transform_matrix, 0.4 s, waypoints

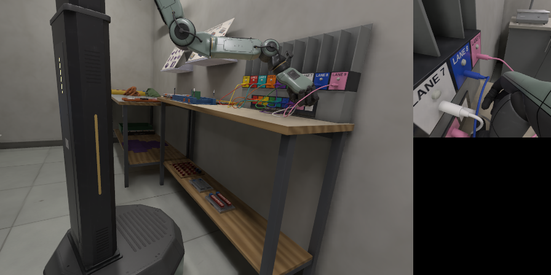R 558 -504 906, 55 -1 -84, -25 -96 -15, 10, tips 24 35 129, 24 76 130, 8 52 88, -13 48 80. Base. Camera -313 -826 934, 69 69 -23, 72 -69 7
matrix: 0.799 -0.253 0.546 0.558 -0.293 -0.956 -0.013 -0.504 0.525 -0.149 -0.838 0.906; gripper: 0.010; thumb: 0.024 0.035 0.129; index: 0.024 0.076 0.130; middle: 0.008 0.052 0.088; ring: -0.013 0.048 0.080
base: 0.000 0.000 0.000

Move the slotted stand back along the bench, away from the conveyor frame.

matrix: 0.833 -0.258 0.490 0.484 -0.229 -0.966 -0.118 -0.481 0.504 -0.014 -0.864 0.941; gripper: 0.008; thumb: 0.023 0.037 0.129; index: 0.024 0.075 0.130; middle: 0.008 0.052 0.090
